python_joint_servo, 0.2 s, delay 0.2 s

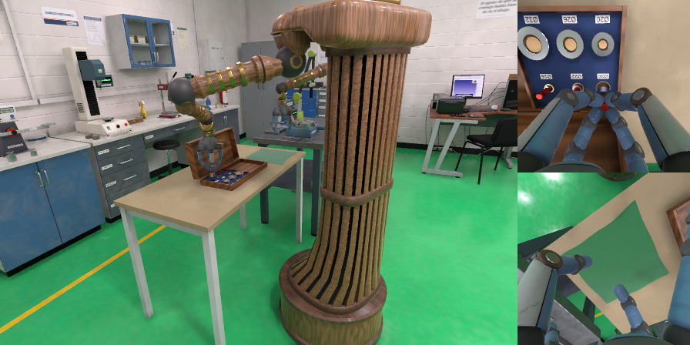R joints 47 90 -111 106 84 -70 25, 648 -231 200, 0 -1 -100, 82 57 0, 60, tips 0 -40 179, 146 0 157, 0 40 179, -146 0 158. L joints 70 80 -117 110 71 -69 24, 562 392 102, -1 0 -100, -93 38 0, 9, tips 0 16 177, 14 0 175, 0 -13 175, -14 0 176. Torso joints 466. Base. Camera -815 1125 641, 74 -57 -35, -62 -78 -4
right.servo_j([0.826, 1.574, -1.932, 1.852, 1.462, -1.227, 0.433])
right.gripper.move(0.060)
right.move_thumb(0.000, -0.040, 0.179)
right.move_index(0.146, 0.000, 0.157)
right.move_middle(0.000, 0.040, 0.179)
right.move_ring(-0.146, 0.000, 0.158)
left.servo_j([1.217, 1.402, -2.039, 1.918, 1.235, -1.200, 0.418])
left.gripper.move(0.009)
left.move_thumb(0.000, 0.016, 0.177)
left.move_index(0.014, 0.000, 0.175)
left.move_middle(0.000, -0.013, 0.175)
left.move_ring(-0.014, 0.000, 0.176)
torso.move(0.466)
base.move(0.000, 0.000, 0.000)

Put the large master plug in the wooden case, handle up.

right.servo_j([0.827, 1.574, -1.932, 1.853, 1.462, -1.226, 0.433])
right.move_index(0.147, 0.000, 0.157)
right.move_ring(-0.145, 0.000, 0.158)
left.servo_j([1.208, 1.373, -2.055, 1.891, 1.206, -1.185, 0.418])
left.gripper.move(0.000)
left.move_thumb(0.000, 0.009, 0.173)
left.move_index(0.003, 0.001, 0.169)
left.move_middle(0.000, -0.001, 0.169)
left.move_ring(-0.003, 0.000, 0.169)
